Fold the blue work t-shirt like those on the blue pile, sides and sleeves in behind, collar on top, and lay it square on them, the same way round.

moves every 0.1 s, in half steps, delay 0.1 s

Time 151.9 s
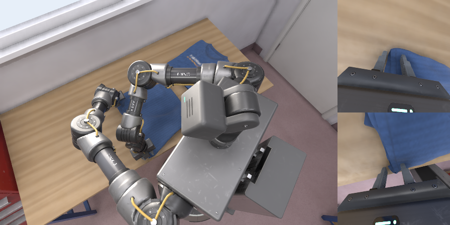C566 R467758300516598489585492553034e470662360 L415758384483590540587494549037e423663303

R503504504500500500496 L500506504500500500492
L503504504
R501506503500500500495 L503504504503500499495
R504506502 L503506504
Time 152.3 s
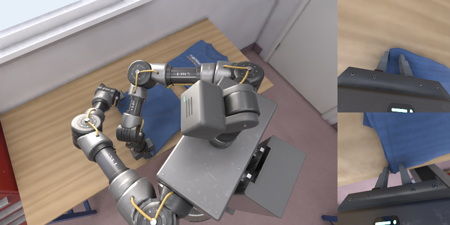C566 R467758301516598489585492553026e470662360 L416758384483590541587494549025e423663303

R504504502497500501495 L501506503500500500496
R503504504
R501506503500500500496 L502506501498500499496
R503506504500500500500 L502506501500500500500
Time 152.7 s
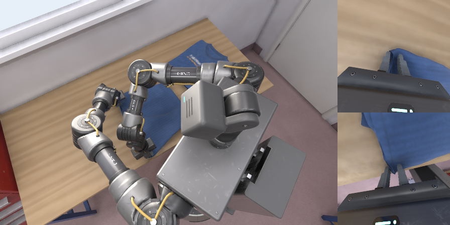C566 R468758301516598489585492553017e470662361 L416758385484590541587493549017e423663303

R504506502500500500495 L502508501500500500495
R503504504
R503506504500500500496 L502508501497500501497
hold
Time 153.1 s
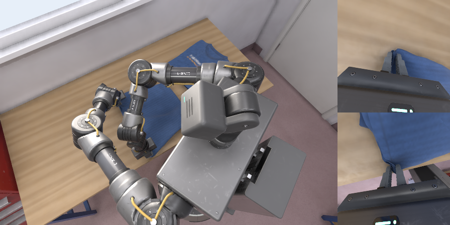C566 R468758302516598489585492553010e470662362 L416758385483590541587493549011e424664303

R503504504500500500495 L502508501500500500495
R503504504500500500495 L502508501500500500495
R503506504
hold
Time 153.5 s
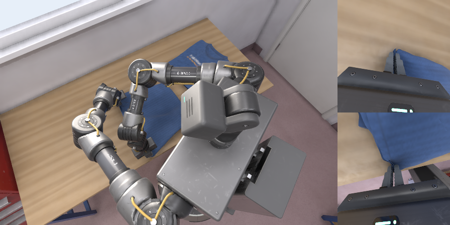C566 R469758302516598489585492553006e470662362 L417758385483589542587494549005e424664304

hold
R502506501500500500490 L500508500498500499490
hold
hold
hold
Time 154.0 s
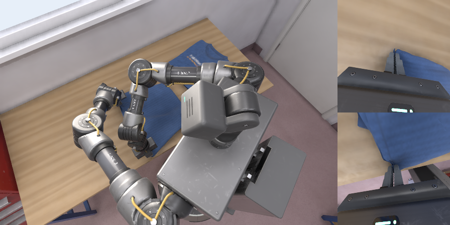C566 R469758302516598489585492553004e470662362 L417758385483590541587494549003e424664304

hold
R501502503 L500506500
R501496503497500501500 L502500501
R502490505 L504492500499502497500
R504482506497502501500 L505482498
R505474507497502501500 L505472498501502498500
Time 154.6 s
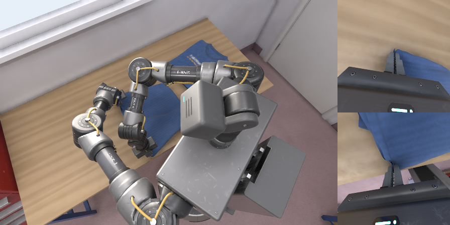C566 R469756303515598488585493553004e470661364 L417757385484590541587493549003e423662303

R505464507496500500500 L510462498502502496500
R509456509495500502500 L512456499500502496500
R509450513495500502500 L513452500501502494500
R511448514495500502500 L515450501501504494500
